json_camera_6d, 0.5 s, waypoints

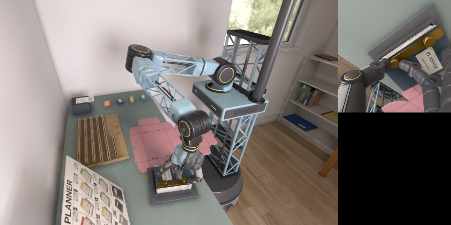R 62 268 750, -7 82 56, -88 -32 36, 15, tips 0 -19 176, 30 99 175, 0 18 178, -30 99 175. Base. Camera 717, 3 -84 -55
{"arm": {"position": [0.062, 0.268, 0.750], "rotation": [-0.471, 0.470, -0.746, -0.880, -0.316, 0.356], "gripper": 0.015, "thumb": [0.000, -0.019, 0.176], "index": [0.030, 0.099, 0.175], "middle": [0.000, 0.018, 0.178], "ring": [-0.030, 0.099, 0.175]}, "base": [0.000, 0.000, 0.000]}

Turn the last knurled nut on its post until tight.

{"arm": {"position": [0.062, 0.268, 0.750], "rotation": [-0.582, 0.437, -0.686, -0.811, -0.375, 0.450], "gripper": 0.000, "thumb": [0.000, -0.012, 0.173], "index": [0.030, 0.099, 0.175], "middle": [0.000, 0.005, 0.173], "ring": [-0.030, 0.099, 0.175]}, "base": [0.000, 0.000, 0.000]}
